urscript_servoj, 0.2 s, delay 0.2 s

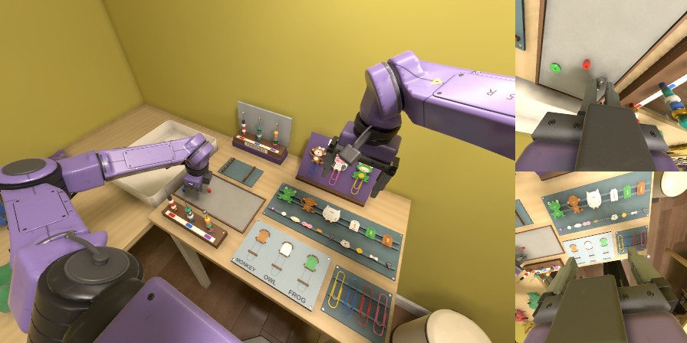R joints 134 1 57 77 114 93 -151, 487 39 286, 0 0 -100, 0 -100 0, 94. L joints 50 84 113 107 42 100 105, 411 475 28, -8 19 -98, -93 -37 0, 18. Torso joints 769. Base. Camera 117 42 652, 57 36 -74, 53 -85 0
servoj([2.3452, 0.0224, 0.9958, 1.3510, 1.9864, 1.6179, -2.6375]) # right
rq_move(0) # right
servoj([0.8699, 1.4732, 1.9662, 1.8628, 0.7328, 1.7428, 1.8361]) # left
rq_move(206) # left
set_torso([0.769])
set_base([0.000, 0.000, 0.0000])

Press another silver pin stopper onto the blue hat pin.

servoj([0.8572, 1.4582, 1.9482, 1.8491, 0.7314, 1.7032, 1.8527]) # left
set_base([0.000, 0.000, 0.0002])
